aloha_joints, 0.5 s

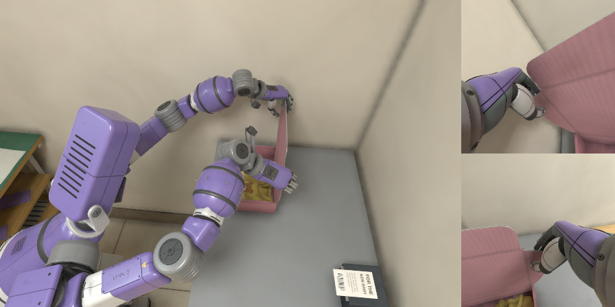R joints 148 -4 -86 61 62 -83 113, 678 137 239, 34 43 -84, 80 -59 3, 27, tips 15 26 124, 21 68 125, 4 69 125, -13 67 122. L joints 137 51 -65 61 56 -71 24, 719 443 240, 28 9 -96, -91 -30 -29, 23, tips 15 -28 124, 21 -66 125, 4 -68 125, -13 -66 122. Torso joints 241. Base. Camera 480 -444 1002, 4 67 -74, 100 -5 1
[2.387, 0.882, -1.140, 1.058, 0.982, -1.242, 0.420, 0.24, 0.015, -0.028, 0.124, 0.021, -0.066, 0.125, 0.004, -0.068, 0.125, -0.013, -0.066, 0.122, 2.592, -0.068, -1.494, 1.064, 1.080, -1.441, 1.969, 0.28, 0.015, 0.026, 0.124, 0.021, 0.068, 0.125, 0.004, 0.069, 0.125, -0.013, 0.067, 0.122, 0.241, 0.000, 0.000, 0.000]

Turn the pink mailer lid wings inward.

[2.400, 0.867, -1.156, 1.077, 0.913, -1.323, 0.558, 0.09, 0.016, -0.037, 0.122, 0.021, -0.060, 0.124, 0.004, -0.065, 0.124, -0.012, -0.061, 0.121, 2.604, -0.110, -1.504, 1.045, 1.067, -1.510, 2.052, 0.13, 0.015, 0.031, 0.124, 0.021, 0.058, 0.125, 0.004, 0.061, 0.125, -0.013, 0.061, 0.121, 0.241, 0.000, 0.000, 0.000]
